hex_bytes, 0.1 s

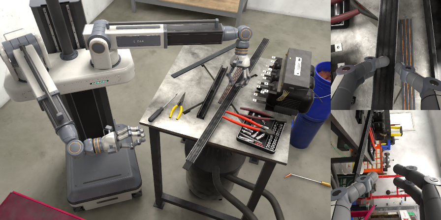R -111 888 695, 97 -1 24, -1 -100 -1, 24, tips 0 -21 146, 12 20 146, -12 19 147. L 331 949 1060, -5 91 -41, -83 19 52, 18, tips 0 22 146, 12 -3 141, -12 -24 146. Camera 1010, -1 73 69, 100 2 0

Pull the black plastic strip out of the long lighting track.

800800800800800800CF48008008008008008008008008007CB7F283180E8317FFFAA800800800800800800800800800
